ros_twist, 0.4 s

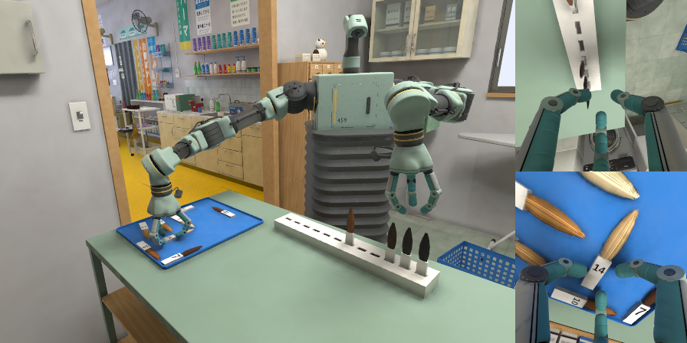R 448 -635 14, 0 0 -100, 69 72 0, 44, tips 0 -30 133, 26 15 132, -26 15 133. L 610 14 183, 2 16 -99, -93 36 4, 34, tips 0 25 147, 22 -13 147, -22 -13 146. Base. Camera 1304 -315 487, -96 -4 -29, -3 100 -3

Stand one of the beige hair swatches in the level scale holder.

right_twist: {linear: {x: 0.000, y: 0.001, z: 0.001}, angular: {x: 0.00, y: 0.00, z: 0.00}}
right_gripper: {position: 0.044}
right_thumb: {thumb_x: 0.000, thumb_y: 0.000, thumb_z: 0.000}
right_index: {index_x: 0.000, index_y: 0.000, index_z: 0.000}
right_middle: {middle_x: 0.000, middle_y: 0.000, middle_z: 0.000}
left_twist: {linear: {x: -0.028, y: 0.021, z: 0.021}, angular: {x: -0.13, y: 0.16, z: 0.41}}
left_gripper: {position: 0.034}
left_thumb: {thumb_x: 0.000, thumb_y: 0.000, thumb_z: 0.000}
left_index: {index_x: 0.000, index_y: 0.000, index_z: 0.000}
left_middle: {middle_x: 0.000, middle_y: 0.000, middle_z: 0.000}
cmd_vel: {linear: {x: 0.000, y: 0.000}, angular: {z: 0.000}}
